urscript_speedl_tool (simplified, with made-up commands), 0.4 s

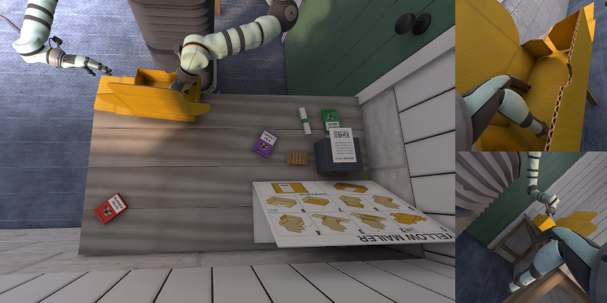R -420 787 460, 53 84 -9, 83 -54 -16, 81, tips 13 -11 103, 18 88 105, 3 90 105. L -123 728 327, -2 100 -3, 64 4 77, 81, tips 12 11 103, 18 -89 104, 3 -90 106. Base. Camera 1500, 7 98 20, 100 -7 0

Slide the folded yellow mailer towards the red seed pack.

right: speedl(in_tool([-0.105, 0.010, 0.023, 0.00, -0.01, -0.01]), a=5)
right: rq_move(0)
right: set_thumb([0.000, 0.000, 0.000])
right: set_index([0.000, 0.000, 0.000])
right: set_middle([0.000, 0.000, 0.000])
left: speedl(in_tool([-0.001, -0.001, 0.001, 0.00, 0.00, 0.00]), a=5)
left: rq_move(22)
left: set_thumb([0.002, -0.006, -0.001])
left: set_index([0.000, 0.000, 0.000])
left: set_middle([0.002, 0.000, -0.002])
set_base([0.000, 0.000, 0.000])
